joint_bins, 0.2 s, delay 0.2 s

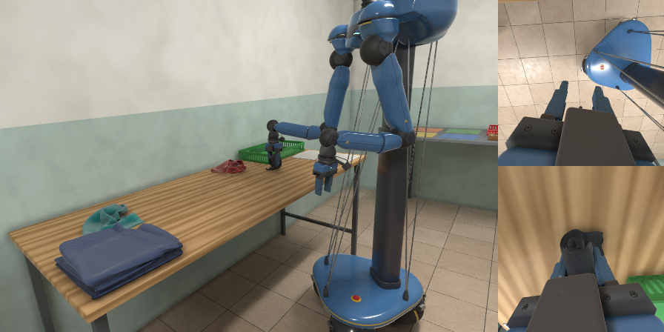R joints 24 3 97 0 -100 -82, 424 -372 48, 0 0 -100, 84 -54 0, 40. L joints 11 -28 128 7 -98 -64, 273 225 74, 7 -11 -99, -81 -58 1, 45. Torso joints 749. Base. Camera 565 1399 505, 1 -97 -26, -100 1 -5

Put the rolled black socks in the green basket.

131 129 137 128 120 127 109 128 128 128 128 128 128 123 128 128 128 128
